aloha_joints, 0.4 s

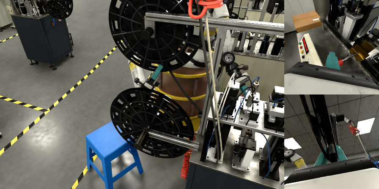R joints 18 76 42 68 97 103 -135, 730 17 1218, 0 44 90, 100 0 0, 34. L joints -6 24 -33 114 -88 23 104, 597 501 1022, 36 65 -67, 77 -61 -18, 0. Camera 1713 333 1810, -73 -32 -61, -39 92 -3
[-0.108, 0.424, -0.574, 1.997, -1.532, 0.410, 1.820, 0.00, 0.307, 1.334, 0.741, 1.180, 1.685, 1.794, -2.354, 0.31]

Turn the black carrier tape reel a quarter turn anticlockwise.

[-0.189, 0.312, -0.544, 2.050, -1.426, 0.533, 1.706, 0.36, 0.419, 1.314, 0.771, 1.204, 1.598, 1.770, -2.291, 0.00]
